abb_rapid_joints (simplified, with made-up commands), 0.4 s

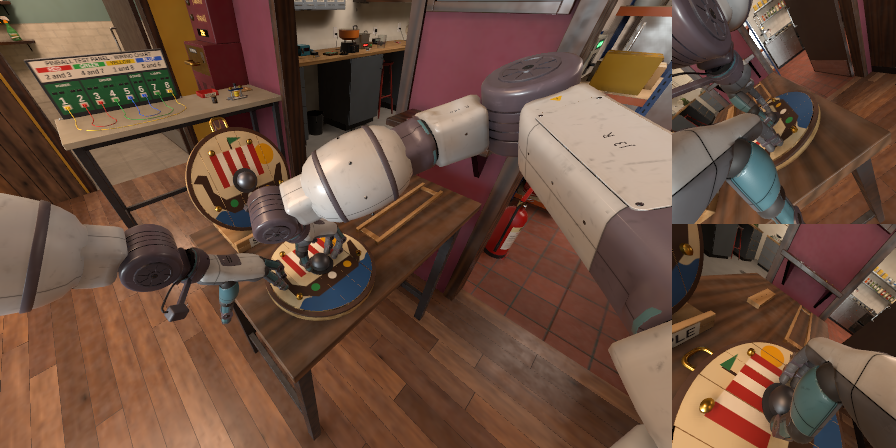R joints 126 35 -117 114 68 -99 149, 662 -170 867, -1 -1 -100, 36 -93 1, 54, tips 19 22 153, 31 94 155, 6 98 155. L joints -42 144 46 117 86 -15 4, 604 9 860, 3 -4 -100, -27 96 -5, 119, tips 21 14 152, 30 -130 154, 6 -130 155. Torso joints 424. Base. Head -23 41. Camera 218 -32 1385, 70 -29 -65, -39 -92 0
T_ROB_R: MoveAbsJ [126.4,34.5,-117.2,113.6,68.2,-99.1,149.4], v10, fine, tool0;
T_ROB_R: g_MoveTo 53.7;
T_ROB_R: Set_thumb [19.4,21.8,153.1];
T_ROB_R: Set_index [31.0,93.9,154.7];
T_ROB_R: Set_middle [5.5,97.8,154.5];
T_ROB_L: MoveAbsJ [-42.1,144.1,45.6,117.3,86.2,-14.6,3.7], v10, fine, tool0;
T_ROB_L: g_MoveTo 119.0;
T_ROB_L: Set_thumb [21.4,13.7,151.9];
T_ROB_L: Set_index [29.9,-129.7,153.6];
T_ROB_L: Set_middle [5.9,-130.1,155.1];
Set_torso [423.5];
Set_base [0.0,0.0,0.0];
Set_head [-22.8,40.8];

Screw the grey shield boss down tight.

T_ROB_R: MoveAbsJ [132.8,44.3,-125.3,124.4,45.9,-74.6,113.1], v150, fine, tool0;
T_ROB_R: g_MoveTo 58.3;
T_ROB_R: Set_thumb [20.3,19.0,153.1];
T_ROB_R: Set_index [30.0,96.7,154.7];
T_ROB_R: Set_middle [5.5,97.7,154.5];
T_ROB_L: MoveAbsJ [-41.5,145.1,45.4,116.9,88.2,-16.5,3.0], v10, fine, tool0;
T_ROB_L: Set_thumb [21.4,13.5,151.9];
T_ROB_L: Set_index [29.9,-129.6,153.6];
T_ROB_L: Set_middle [5.8,-124.1,156.1];
Set_torso [419.1];
